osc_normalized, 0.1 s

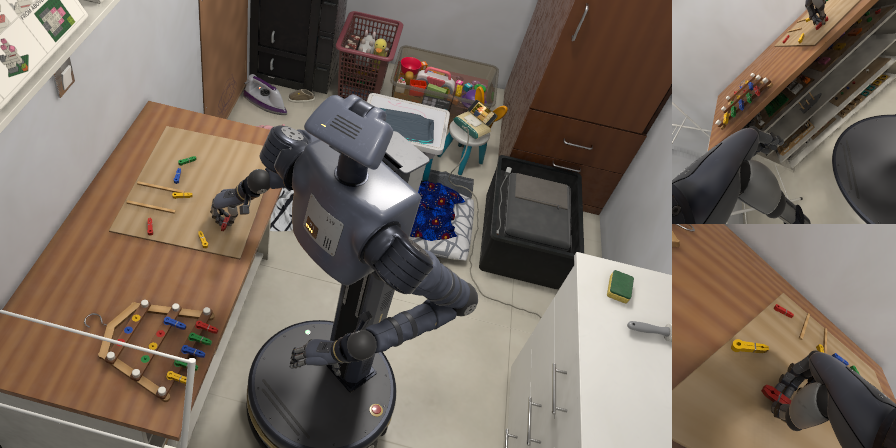R 116 -440 23, 0 0 -100, 65 -76 0, 11, tips 15 33 125, 22 58 125, 4 58 124, -11 48 115, -21 39 60. L 199 137 35, 0 0 -100, -50 86 0, 96, tips 15 12 123, 21 -106 124, 4 -106 125, -13 -107 122, -28 -104 102. Base. Camera 870 747 1622, -49 -46 -74, -77 63 11

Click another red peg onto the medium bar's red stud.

[0.008, 0.004, 0.050, 0.000, 0.000, 0.000, 1.00, 0.000, 0.000, 0.000, 0.000, 0.000, 0.000, 0.000, 0.000, 0.000, 0.000, 0.000, 0.000, 0.000, 0.000, 0.000, 0.000, 0.000, 0.000, 0.000, 0.000, 0.000, -1.00, 0.000, 0.000, 0.000, 0.000, 0.000, 0.000, 0.000, 0.000, 0.000, 0.000, 0.000, 0.000, 0.000, 0.000, 0.000, 0.000, 0.000, 0.000]
